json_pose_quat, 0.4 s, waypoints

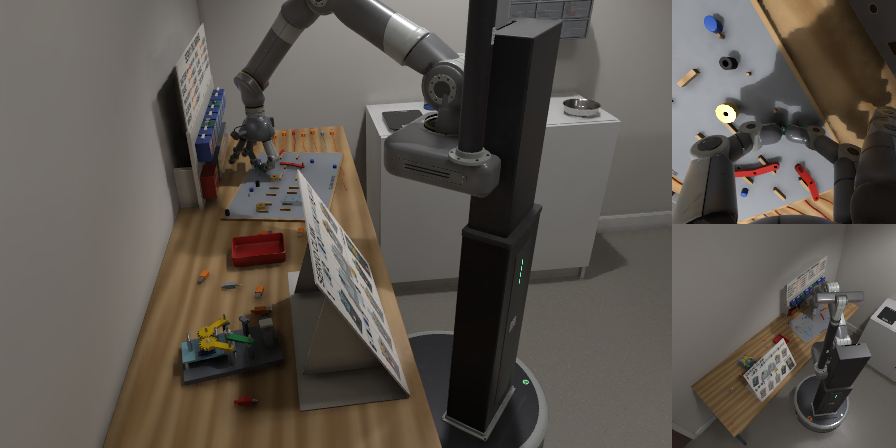R 686 28 885, -3 1 -100, 99 -13 -3, 3, tips 0 -15 158, 30 119 162, 0 12 160, -30 125 157. Base. Camera -486 1220 1611, 52 -70 -50, -81 -58 -4
{"arm": {"position": [0.686, 0.028, 0.885], "rotation": [0.013, -0.750, -0.661, 0.009], "gripper": 0.003, "thumb": [0.000, -0.015, 0.158], "index": [0.030, 0.119, 0.162], "middle": [0.000, 0.012, 0.160], "ring": [-0.030, 0.125, 0.157]}, "base": [0.000, 0.000, 0.000]}

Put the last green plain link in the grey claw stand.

{"arm": {"position": [0.686, 0.028, 0.889], "gripper": 0.000, "thumb": [0.000, -0.010, 0.158], "index": [0.030, 0.124, 0.156], "middle": [0.000, 0.007, 0.160]}}
